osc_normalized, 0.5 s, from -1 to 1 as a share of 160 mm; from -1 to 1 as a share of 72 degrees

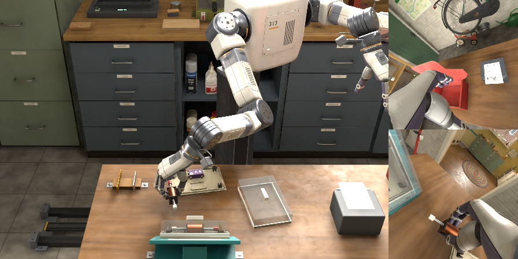R 444 -641 61, 1 0 -100, -36 -93 0, 19, tips 15 30 124, 24 64 125, 7 64 125, -9 41 57, -21 40 52. L 623 -56 302, 0 0 -100, -100 0 0, 96, tips 15 12 123, 21 -106 124, 4 -106 125, -13 -107 122, -28 -104 102. Base. Camera 1360 -1112 1009, -70 42 -57, 51 86 0

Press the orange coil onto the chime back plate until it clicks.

[-0.111, 0.293, 0.005, -0.001, 0.001, -0.483, 0.92, 0.006, -0.002, -0.003, 0.000, 0.000, 0.000, 0.000, 0.000, 0.000, -0.006, 0.004, -0.003, -0.003, 0.011, -0.010, 0.000, 0.000, 0.000, 0.000, 0.000, 0.000, -1.00, 0.000, 0.000, 0.000, 0.000, 0.000, 0.000, 0.000, 0.000, 0.000, 0.000, 0.000, 0.000, 0.000, 0.000, 0.000, 0.000, 0.000, 0.000]
